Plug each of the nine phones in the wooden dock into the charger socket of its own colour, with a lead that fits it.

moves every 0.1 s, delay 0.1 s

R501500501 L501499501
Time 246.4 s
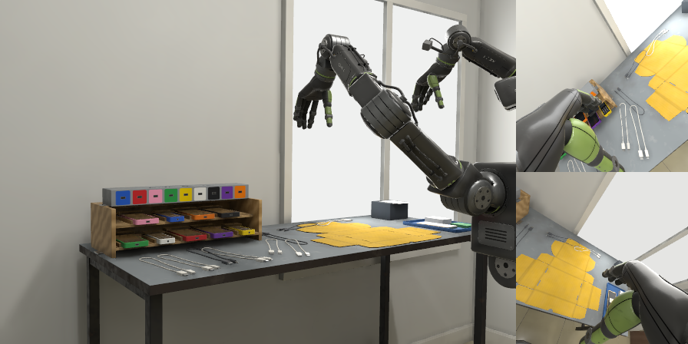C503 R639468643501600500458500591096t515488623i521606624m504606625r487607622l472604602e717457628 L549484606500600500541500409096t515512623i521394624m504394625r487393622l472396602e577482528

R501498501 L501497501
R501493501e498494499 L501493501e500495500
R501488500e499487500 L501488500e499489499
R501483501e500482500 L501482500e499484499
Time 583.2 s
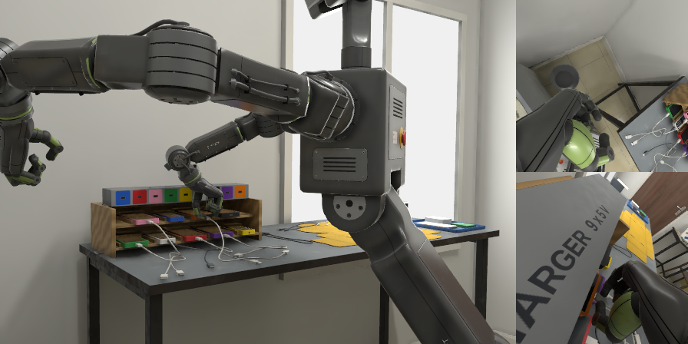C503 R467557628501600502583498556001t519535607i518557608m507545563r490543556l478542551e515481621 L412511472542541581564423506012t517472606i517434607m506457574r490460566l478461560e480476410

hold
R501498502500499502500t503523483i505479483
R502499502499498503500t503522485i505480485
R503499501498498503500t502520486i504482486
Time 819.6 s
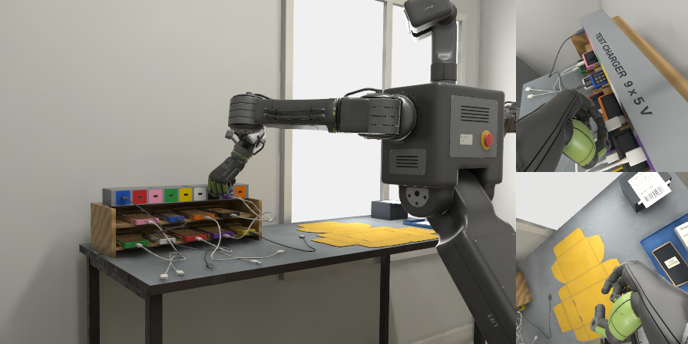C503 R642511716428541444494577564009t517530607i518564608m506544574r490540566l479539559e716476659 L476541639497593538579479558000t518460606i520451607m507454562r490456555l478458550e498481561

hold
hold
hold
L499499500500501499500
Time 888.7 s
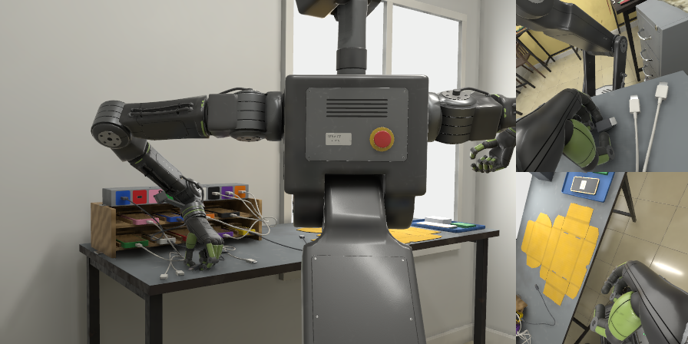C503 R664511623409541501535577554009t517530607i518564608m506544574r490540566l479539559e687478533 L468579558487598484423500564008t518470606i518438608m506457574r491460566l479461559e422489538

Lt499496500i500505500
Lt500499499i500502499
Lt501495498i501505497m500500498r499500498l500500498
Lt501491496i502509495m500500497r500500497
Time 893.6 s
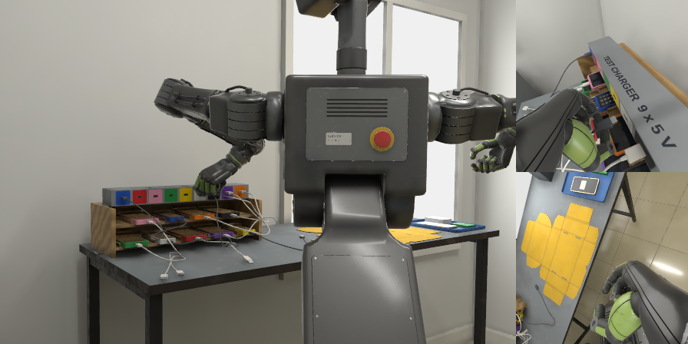C503 R664511623409541501535577554009t517530607i518564608m506544574r490540566l479539559e687478532 L466541633478591535582498557003t521467606i518442608m506455563r490457555l478458550e449469582

hold
hold
L497501501497503501500
L496503502494505502500
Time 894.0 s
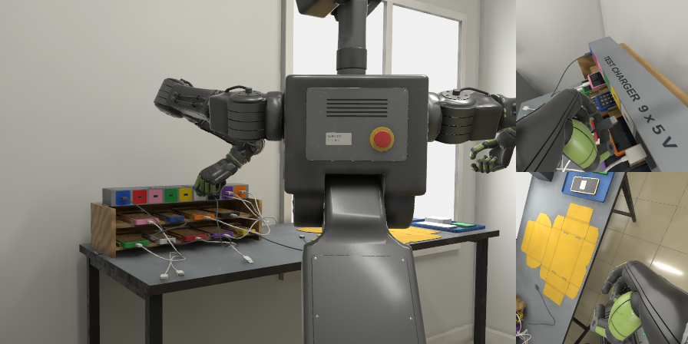C503 R664511623409541501535577554009t517530607i518564608m506544574r490540566l479539559e687478532 L466540632478591535583498556003t520467606i518442608m506455563r489457556l478458551e449469582

L496503503494505502500
L496501503495504502500t499489495l501500500
L496500503497502501500
L496500502
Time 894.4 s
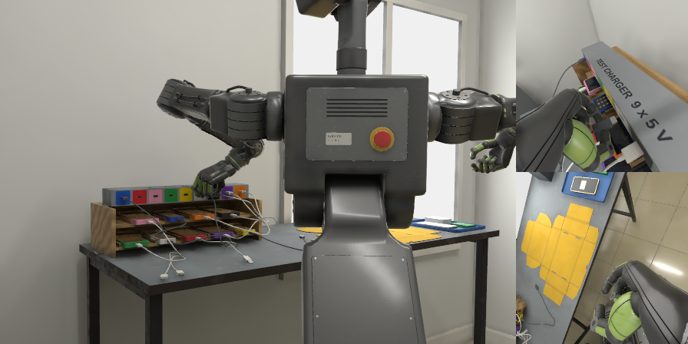C503 R664511623409541501535577554009t517530607i518564608m506544574r490540566l479539559e687478532 L464542634478593528586505550003t519467606i518442608m506455563r489457556l478458551e451470584

L497500501
hold
hold
hold
L499499500499499499500
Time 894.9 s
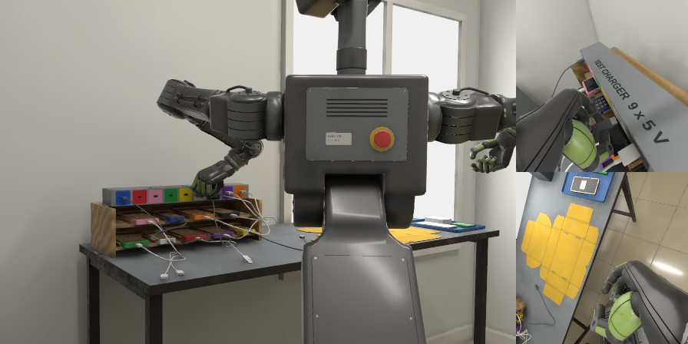C503 R664511623409541501535577554009t517530607i518564608m506544574r490540566l479539559e687478532 L464542635477593528586505550003t519467606i518442608m506455563r489457556l478458551e451470584

L498498501498498499500
L497498502
L497499502
L497500502499500500500
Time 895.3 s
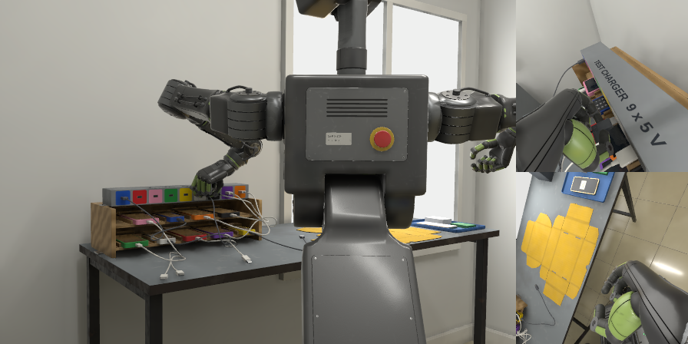C503 R664511623409541501535577554009t517530607i518564608m506544574r490540566l479539559e687478532 L463542635478594526585506552003t519467606i518442608m506455563r489457556l478458551e451470584

L497499501499500501500
L497499501500500500500
L497500502501500499500t501486493i504516489
Lt501483492i504518487
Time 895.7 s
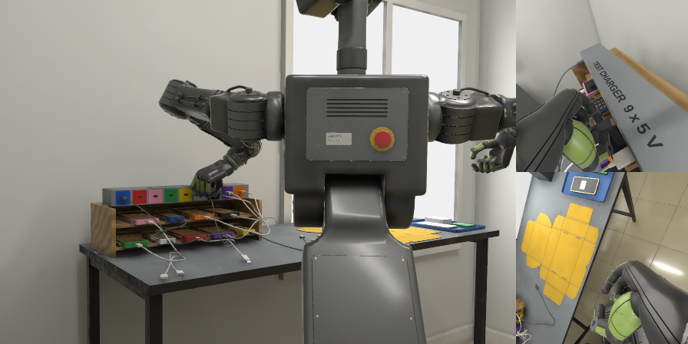C503 R664511623409541501535577554009t517530607i518564608m506544574r490540566l479539559e687478532 L462542636477594525585507552003t518467606i518442608m506455563r489457556l478458551e451470585

Lt502481490i505520485
Lt503479488i505522483
L499499501t504476486i506524481
Lt504474483i506525479
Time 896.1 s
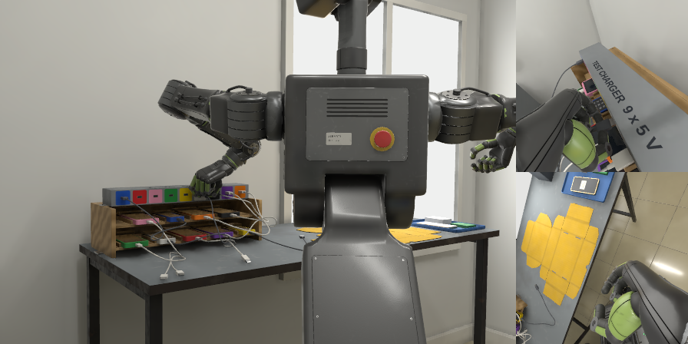C503 R664511623409541501535577554009t517530607i518564608m506544574r490540566l479539559e687478532 L462542636478594526585506552003t517466606i518442608m506455563r489457556l478458551e451470585

L499499502500496499500t505473483i507526478
L499499503500492498500
L498499505500493498500
L496499506501496498500
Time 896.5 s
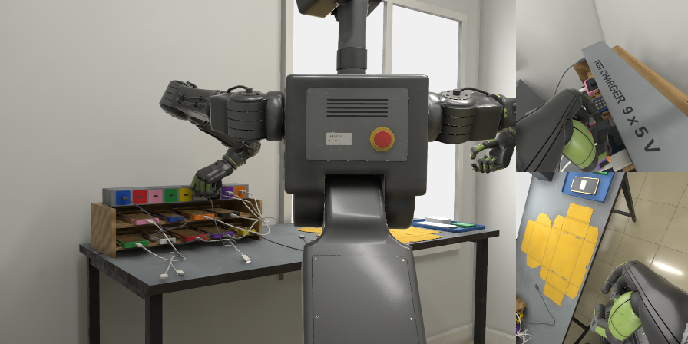C503 R664511623409541501535577554009t517530607i518564608m506544574r490540566l479539559e687478532 L462542637478594524582505557002t517465605i518442608m506455563r489457556l478458551e452471585

L496499506501497499500
L496499506500497501500
L496499506
hold
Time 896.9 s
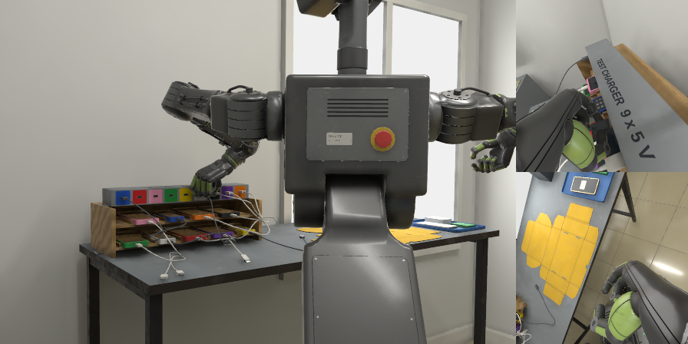C503 R664511622409541501535577554009t517530607i518564608m506544574r490540566l479539559e687477533 L462542638476594523579505561001t515464605i518441608m506455563r489457556l478458551e454471587

hold
hold
L498500504501496500500
L498499506501493500500
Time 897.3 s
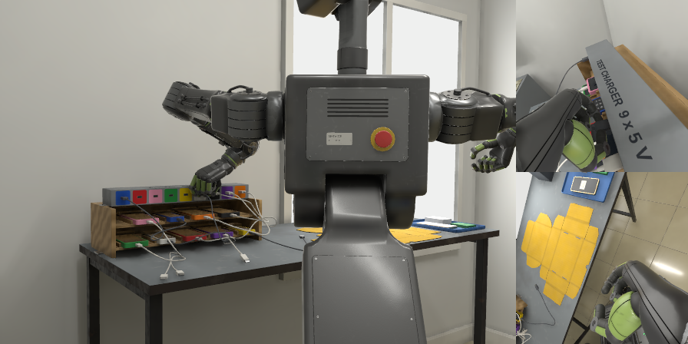C503 R664511623409541501535577554009t517530607i518564608m506544574r490540566l479539559e687477533 L462542638477594523579505561001t515464605i518441608m506455563r489457556l478458551e454471587

L498499507501494500500t507476485i507527477
L497500506501497499500
L496500507501498500500
L496500507500498501500
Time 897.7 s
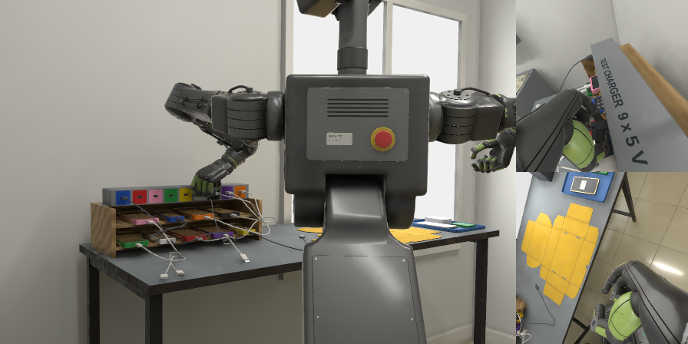C503 R664511622409541501535577554009t517530607i518564608m506544574r490540566l479539559e687477533 L461542638475594522574503567001t514463604i518440608m506455563r489457556l478458551e455472588

Lt507476484i506528479
hold
hold
hold
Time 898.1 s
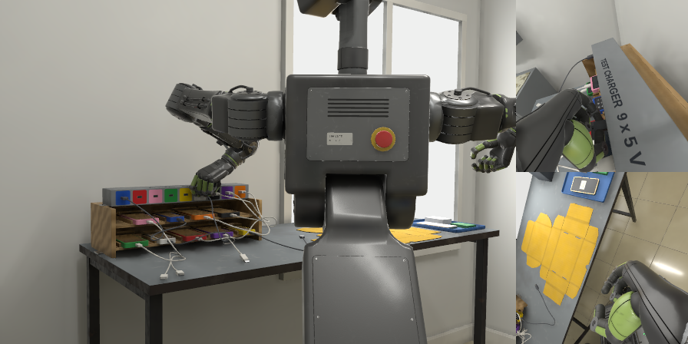C503 R664511622409541501535577554009t517530607i518564608m506544574r490540566l479539559e687477532 L461542639474594522573504568000t513463604i519440608m506455563r489457556l478458551e455472588

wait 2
L498499503
L499499502500501500500t509478486i506527480
L500499500500502500500
L501499499500502500500t506483490i504522486
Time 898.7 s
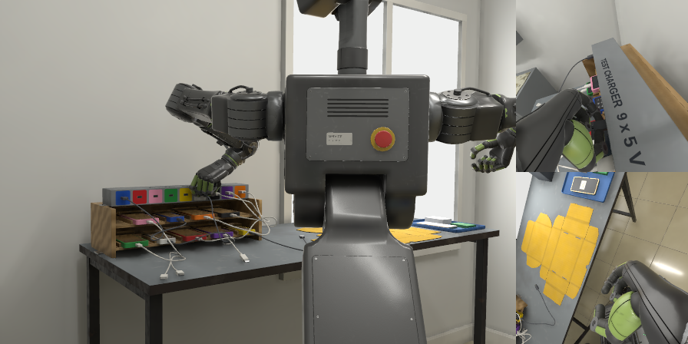C503 R664511623409541501535577554009t517530607i518564608m506544574r490540566l479539559e687477532 L461542639474594522573504568000t513463604i519440608m506455563r489457556l478458551e455472588

L501499499t501494497i501509496
Lt498501500i500499500
Lt499503501i500497500
Lt499505501i500496499
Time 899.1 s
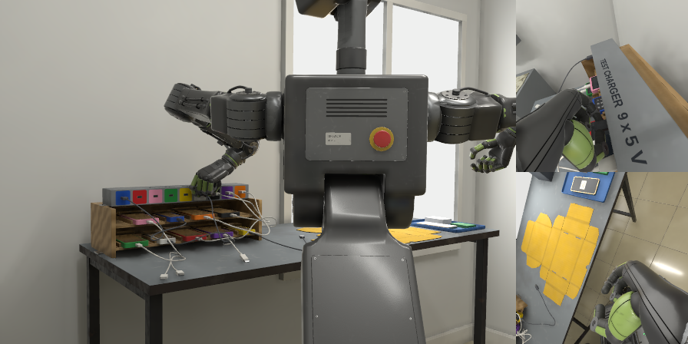C503 R664511623409541501535577554009t517530607i518564608m506544574r490540566l479539559e687477533 L461542639474594522574505567002t513464604i518439609m506455563r489457556l478458551e455472588

Lt502509501i500494499m500501505r500502504l500502504
L501500499500501500500t503511502m500500506r500501504l500501503
Lt504512503i499498500m500500506r501502507l501502506
L502499502t505511503m500500506l501500503
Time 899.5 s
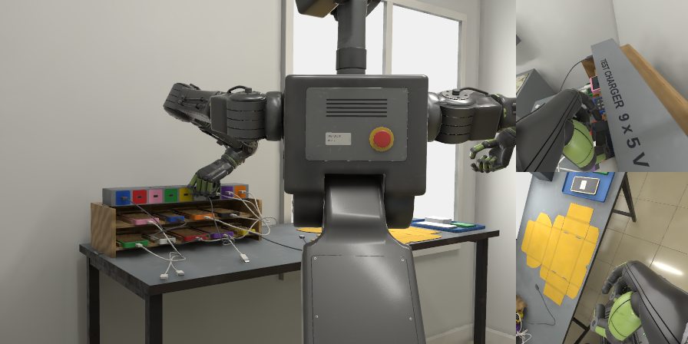C503 R663511623409541501535577554009t517530607i518564608m506544574r490540566l479539559e687478533 L461542638475594522574504567009t515468605i518432608m506456568r489459559l478460554e454472587

L503495502t505511502m500501505r500500504l500500503
L505491500t505511502m500501504r500500502l500500502
L510489494t504511501r500500502
L514488489t504510500
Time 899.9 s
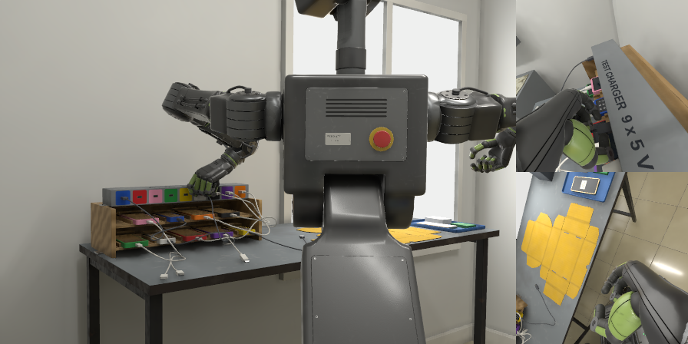C503 R663511623409541501535577554009t517530607i518564608m506544574r490540566l479539559e687478533 L461541637474594522575505567012t517472607i517433608m506457573r490459564l478460558e454471587

L513490491501501500500r500500501l501500501
L506496496500501500500t499507501
Lt497495500
L498500499t496492500
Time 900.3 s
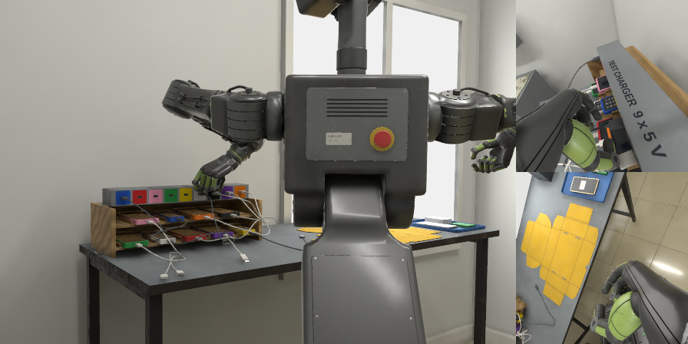C503 R664511623409541501535577554009t517530607i518564608m506544574r490540566l479539559e687478532 L465538634475594523575505566021t521481607i517433608m506457574r490460566l479460559e453470586

hold
hold
L499499498
L499499498
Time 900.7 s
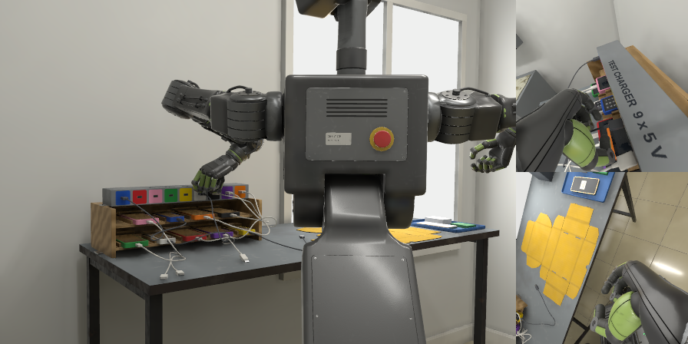C503 R664511623409541501535577554009t517530607i518564608m506544574r490540566l479539559e687478532 L465538634475594522575505566014t517474607i517433608m506457574r490460566l479460559e453470586

hold
hold
L504497490
L511495481e498495497
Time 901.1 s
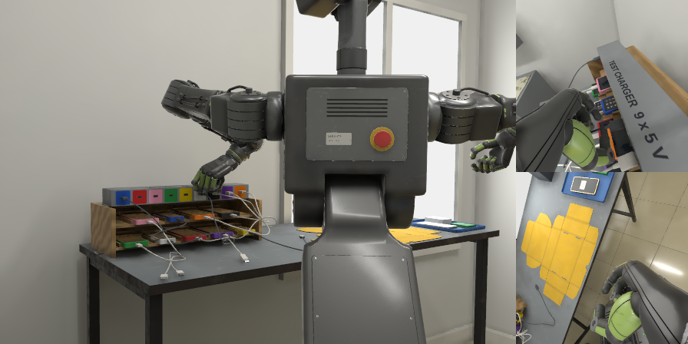C503 R664511623409541501535577554009t517530607i518564608m506544574r490540566l479539559e687478532 L465538633475594522575505566014t517473607i517433608m506457574r490460566l479460559e453470586

L513494478500497500500e501493499
L513494479500492500500t500501500i500499500e504492501
L511495484501484500500e507496504
L507496489501476501500e512495507
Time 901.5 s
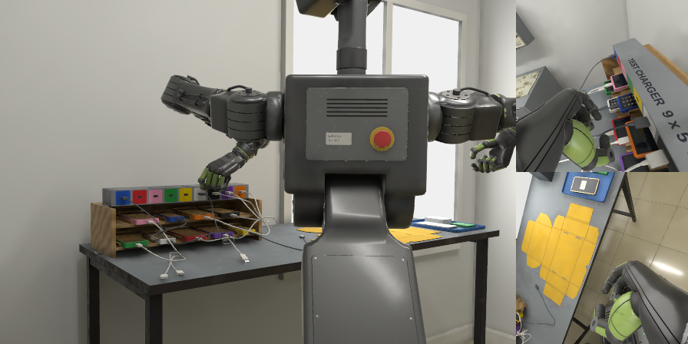C503 R664511623409541501535577554009t517530607i518564608m506544574r490540566l479539559e687478532 L472536624472594520566504575015t517474607i517432608m506457574r490460566l479460559e454467586

L505496492501471501500e513494507
L505496492502470501500e509499506
L504498491502470501500e504504504
L504498492501471501500
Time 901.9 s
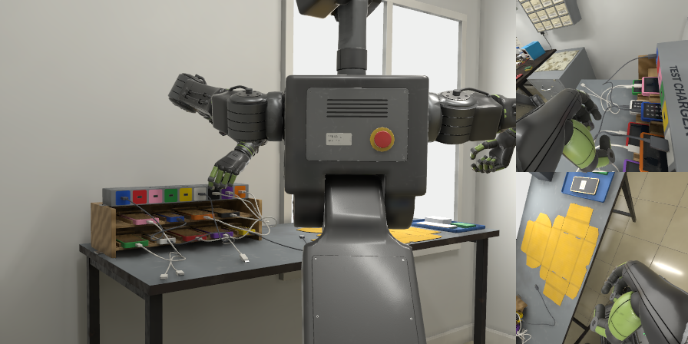C503 R664511623409541501535577554009t517530607i518564608m506544574r490540566l479539559e687478532 L474534620464593507526503596015t517474607i517432608m506457574r490460566l479460559e457466588

L504499492501471501500
L504499492501470501500
L504499492501470502500
L504499492501471502500
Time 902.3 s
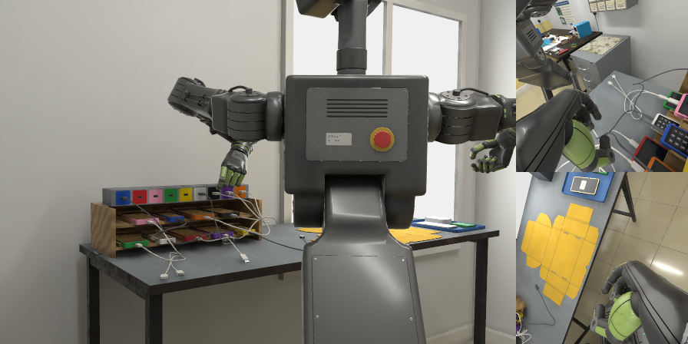C503 R664511623409541501535577554009t517530607i518564608m506544574r490540566l479539559e687478532 L476534617462592492486503599015t517474607i517432608m506457574r490460566l479460559e457468588

L503499491500471501500
L503499491500470501500
L503499492500470501500
L503499492499471501500
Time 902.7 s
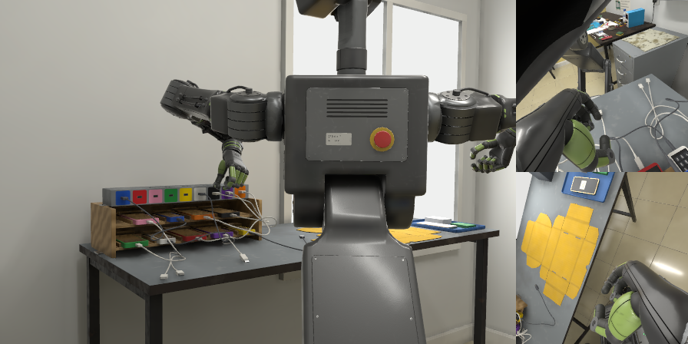C503 R664511623409541501535577554009t517530607i518564608m506544574r490540566l479539559e687478532 L479533612469591473439502579015t517474607i517432608m506457574r490460566l479460559e451470584

L503499491499471502500
L503499491499471502500
L502499491500471501500
L502499491500472501500
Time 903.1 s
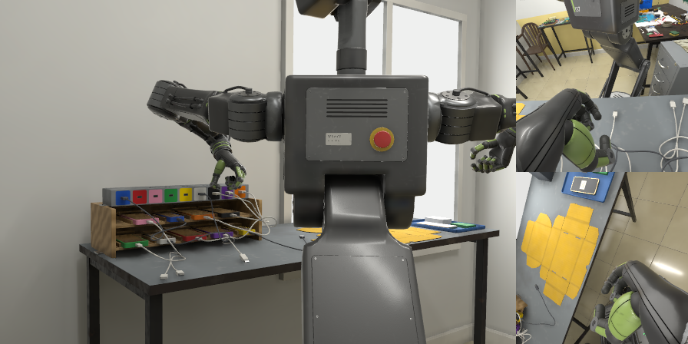C503 R664511623409541501535577554009t517530607i518564608m506544574r490540566l479539559e687478532 L481533609479590461413502550015t517474607i517432608m506457574r490460566l479460559e445471579

L502499492499476501500
L502499494499481501500
L501499495500485501500
L501499496500488500500
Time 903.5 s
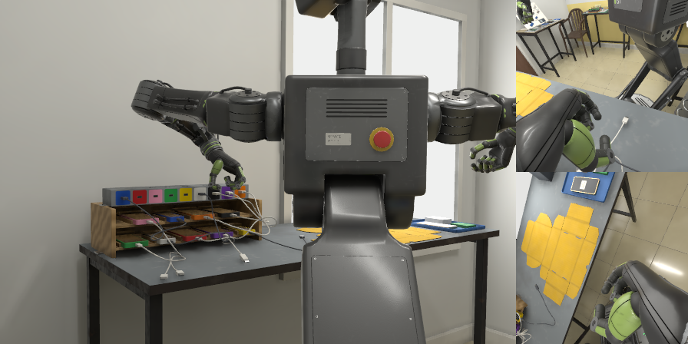C503 R664511623409541501535577554009t517530607i518564608m506544574r490540566l479539559e687478532 L482533606493589455401500515015t517474607i517432608m506457574r490460566l479460559e436472569

L500499497500493500500
hold
hold
hold
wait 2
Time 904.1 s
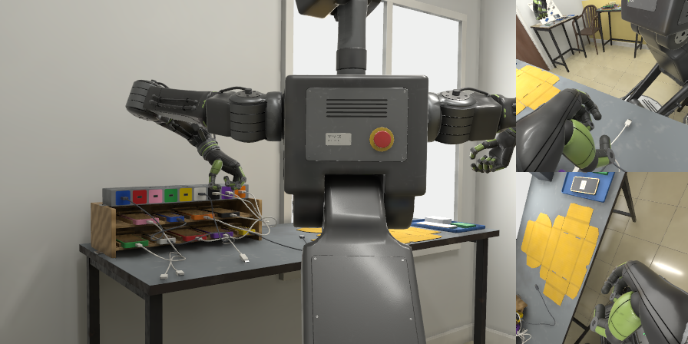C503 R664511623409541501535577554009t517530607i518564608m506544574r490540566l479539559e687478532 L483533605496589455400500509015t517474607i517432608m506457574r490460566l479460559e434472567

L500499500
hold
hold
hold
B501498503
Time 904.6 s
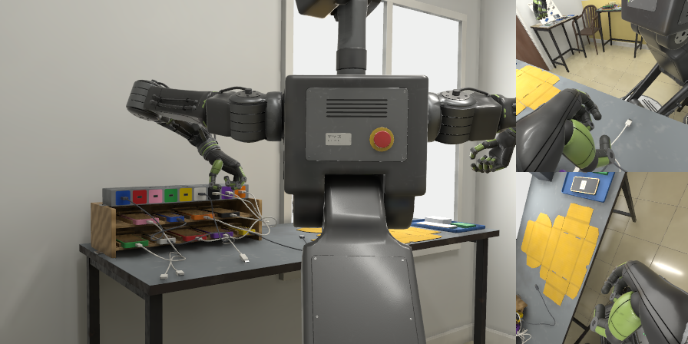C503 R664511623409541501535577554009t517530607i518564608m506544574r490540566l479539559e687478532 L483533606496589455400500509015t517474607i517432608m506457574r490460566l479460559e434472567

B504491513
B508481526
L503499500 B512472540
B515464551
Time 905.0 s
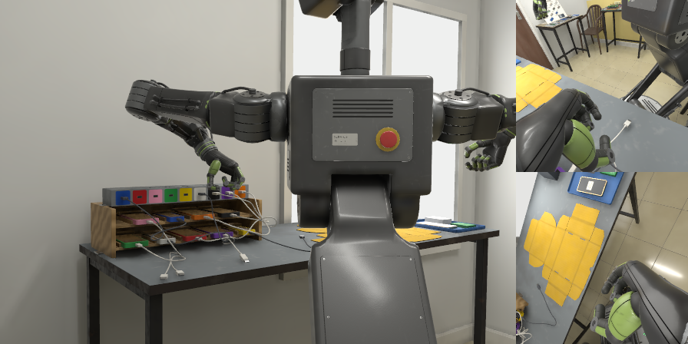C503 R662510630409542496532576556009t517530607i518564608m506544574r490540566l479539559e690478539 L482533603499589455400501504015t517474607i517432608m506457574r490460566l479460559e436472564

B519458560
B521453567
B523451571
B523450572
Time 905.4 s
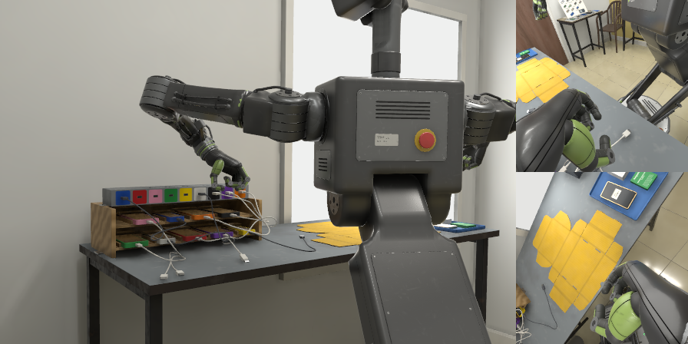C503 R657511658412541478521577561009t517530607i518564608m506544574r490540566l479539559e701478571 L486533596507589455401500485015t517474607i517432608m506457574r490460566l479460559e447472549

B523451571
B522454567
B519458560
B516465551
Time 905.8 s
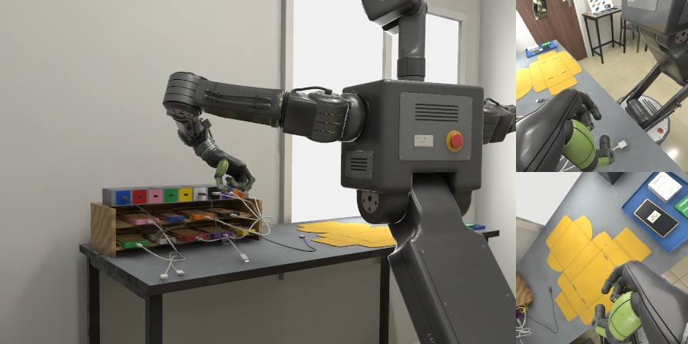C503 R645512687418541460507577564009t517530607i518564608m506544574r490540566l479539559e706478611 L491533590516589458407500464015t517474607i517432608m506457574r490460566l479460559e463472535

B512472540
B508481528
B504491514
hold
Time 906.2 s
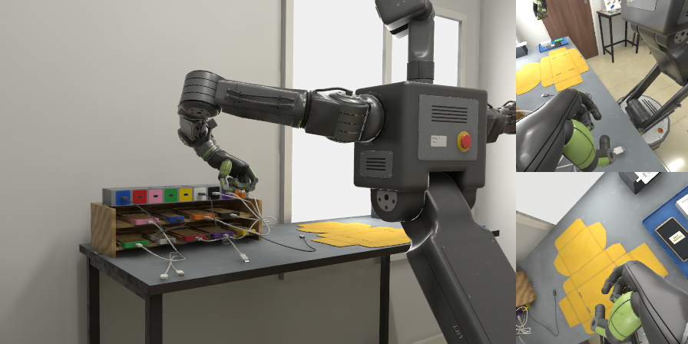C503 R636512700423541451500577564009t517530607i518564608m506544574r490540566l479539559e705478635 L494533587521589460411500454015t517474607i517432608m506457574r490460566l479460559e473473528

hold
hold
hold
hold
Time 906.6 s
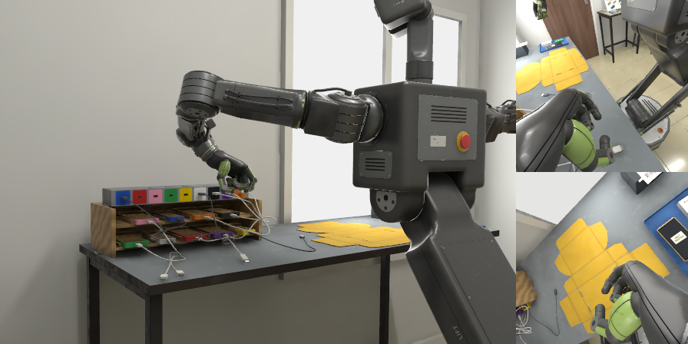C503 R636511699423541451500576564009t517530607i518564608m506544574r490540566l479539559e704478636 L493533586521589460411500454015t517474607i517432608m506457574r490460566l479460559e474473528

hold
hold
hold
L500501498
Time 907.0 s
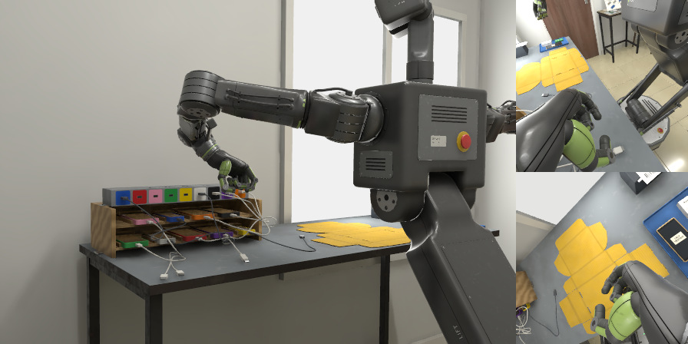C503 R636511700423541451500577564009t517530607i518564608m506544574r490540566l479539559e704478636 L493533587521589460411500454015t517474607i517432608m506457574r490460566l479460559e474472528

L500511499
L500522499e498515503
L500532499
L500539498
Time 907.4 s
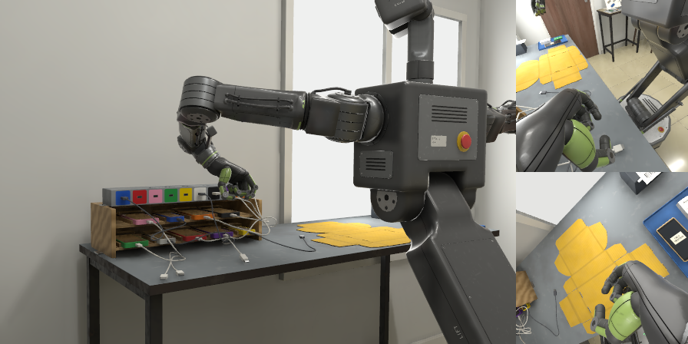C503 R636511700423541451500577564009t517530607i518564608m506544574r490540566l479539559e704478636 L493540587521589460411500454015t517474607i517432608m506457574r490460566l479460559e473475529

L500546499
L500550499
L501543499
L501533499
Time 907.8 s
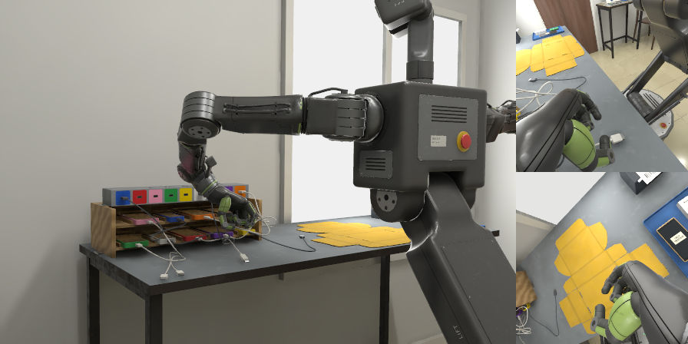C503 R636511700423541451500577564009t517530607i518564608m506544574r490540566l479539559e704478636 L493562587521589459411500454015t517474607i517432608m506457574r490460566l479460559e473486535

L501524499
L500518498
L500510499
hold
